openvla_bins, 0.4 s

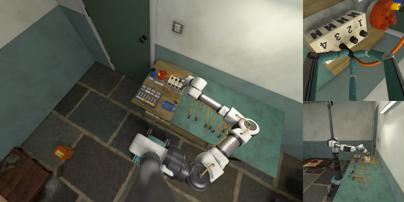R 275 -207 1078, -19 -31 93, -10 -94 -33, 11, tips 0 -19 200, 9 1 196, -8 2 196. Base. Camera 1069, 0 -36 -93

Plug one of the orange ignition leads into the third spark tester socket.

129 135 137 129 128 128 17 128 128 128 128 128 128 128 128 128 128 128 128
